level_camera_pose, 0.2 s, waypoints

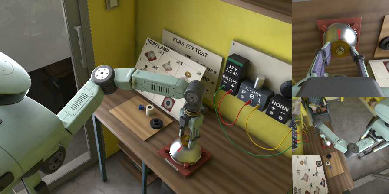R 187 849 771, 0 100 0, -60 0 80, 55. Base. Camera 965, 1 63 78, 100 -1 0
R547712443500600500440500580055 B500500500

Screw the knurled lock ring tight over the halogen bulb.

R547714443500600500440500580046
